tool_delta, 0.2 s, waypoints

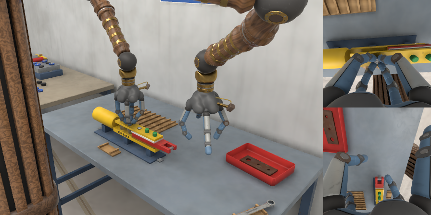R 152 535 1017, 0 100 0, -100 0 0, 79, tips 0 -50 179, 144 0 160, 0 49 179, -144 0 160. L -149 602 1294, 0 100 0, 100 0 -7, 12, tips 0 16 179, 16 0 178, -1 -16 179, -16 0 179. Base. Camera 735, 0 38 92, 100 0 0

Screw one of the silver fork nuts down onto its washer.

R500500500500500500501t500500500i503500497m500501500r497500497 L501500501500500553488t500487493i483498490m503517489r518504490 B500500500
